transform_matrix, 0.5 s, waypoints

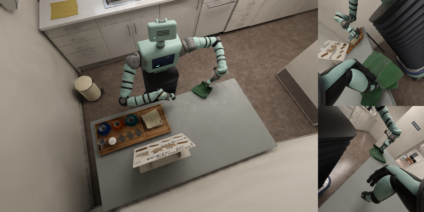R 329 -8 906, 0 1 -100, 0 100 1, 25, tips 13 20 104, 18 58 105, 3 58 105. L 294 377 873, 0 -1 -100, -24 97 -1, 0, tips 13 -29 105, 18 -41 105, 4 -40 105. Base. Camera 838 -266 2066, -38 11 -92, 32 95 -2
right matrix: -1.000 -0.001 -0.004 0.329 -0.001 1.000 0.006 -0.008 0.004 0.006 -1.000 0.906; gripper: 0.025; thumb: 0.013 0.020 0.104; index: 0.018 0.058 0.105; middle: 0.003 0.058 0.105
left matrix: -0.971 -0.240 0.002 0.294 -0.240 0.971 -0.010 0.377 0.001 -0.010 -1.000 0.873; gripper: 0.000; thumb: 0.013 -0.029 0.105; index: 0.018 -0.041 0.105; middle: 0.004 -0.040 0.105
base: 0.000 0.000 0.000

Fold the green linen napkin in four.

right matrix: -1.000 -0.001 -0.004 0.329 -0.001 1.000 0.007 -0.008 0.004 0.007 -1.000 0.906; thumb: 0.012 0.020 0.105; index: 0.018 0.057 0.105; middle: 0.003 0.058 0.106
left matrix: -0.939 -0.344 -0.001 0.259 -0.344 0.939 -0.010 0.382 0.004 -0.009 -1.000 0.873; thumb: 0.016 -0.057 0.092; index: 0.015 -0.022 0.095; middle: 0.004 -0.032 0.100
